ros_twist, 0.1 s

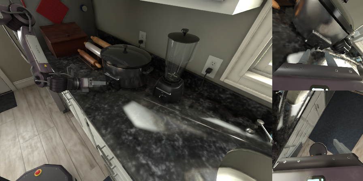R 285 -307 469, 42 9 -90, -16 -97 -17, 110. L 463 463 73, 71 57 -41, 69 -45 57, 52. Camera 673 -79 516, -1 75 -66, 100 5 4

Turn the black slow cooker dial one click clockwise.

right_twist: {linear: {x: 0.000, y: 0.000, z: 0.000}, angular: {x: 0.00, y: 0.00, z: 0.00}}
right_gripper: {position: 0.110}
left_twist: {linear: {x: 0.030, y: 0.032, z: -0.022}, angular: {x: -0.01, y: -0.01, z: 0.04}}
left_gripper: {position: 0.052}
